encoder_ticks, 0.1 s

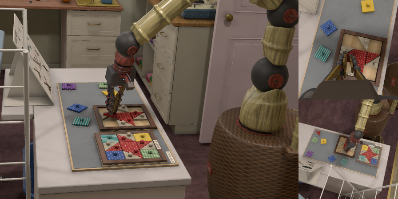R joints -1 -3 48 89 -26 42 88, 568 -75 63, 11 -30 -95, -93 -36 0, 9. Torso joints 181. Camera 698 1558 795, -15 -91 -39, -99 12 8
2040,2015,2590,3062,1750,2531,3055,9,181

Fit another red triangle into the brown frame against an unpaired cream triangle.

2042,2020,2598,3063,1746,2517,3060,8,181
